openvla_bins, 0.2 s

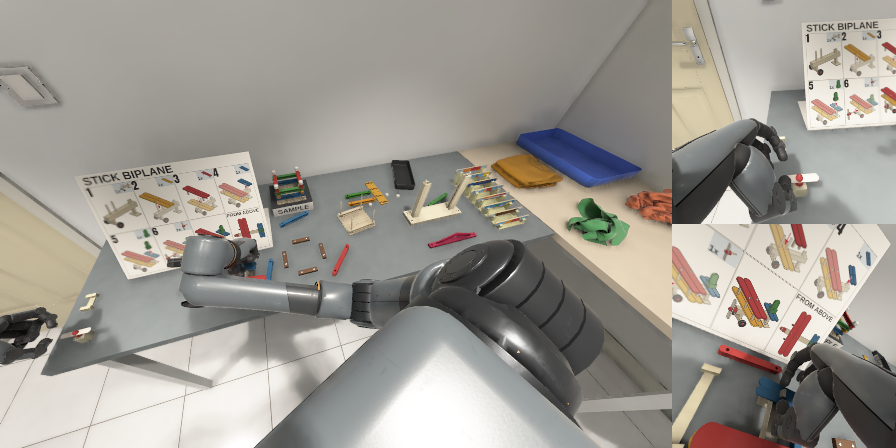R -260 123 646, 2 72 70, 6 -70 72, 9, tips 17 28 108, 25 62 109, 6 45 64, -14 43 56. L -641 250 508, 47 35 81, 51 64 -57, 9, tips 17 -28 108, 26 -64 109, 6 -43 75, -13 -40 67. Base. Camera 610, 0 -66 -75

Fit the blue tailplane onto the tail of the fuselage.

128 128 128 128 128 128 0 128 125 130 128 131 130 128 128 128 128 128 128 129 129 130 128 128 128 24 128 128 128 128 128 128 128 128 128 128 128 128 128 128 128
